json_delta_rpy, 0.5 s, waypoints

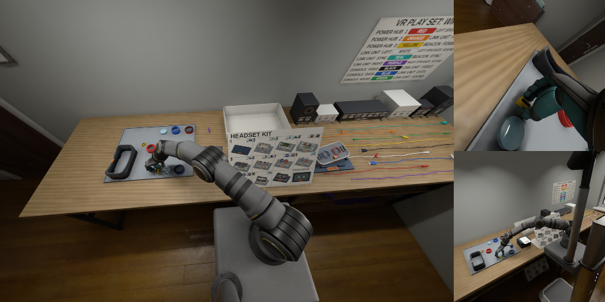R 433 488 804, 0 0 -100, 9 100 0, 24, tips 13 21 105, 18 58 105, 4 58 105. Base. Head -5 55. Camera 12 154 1540, 57 -5 -82, -9 -100 0

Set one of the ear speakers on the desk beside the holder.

{"arm": {"position": {"x": 0.0, "y": -0.1, "z": -0.9}, "grip": 0.16, "thumb": {"thumb_x": 0.0, "thumb_y": 6.0, "thumb_z": 0.0}, "index": {"index_x": 0.0, "index_y": -5.0, "index_z": 0.0}, "middle": {"middle_x": 0.0, "middle_y": -5.0, "middle_z": 0.0}}, "base": {"forward": 0.0, "left": 0.1, "turn_left": 0.0}}
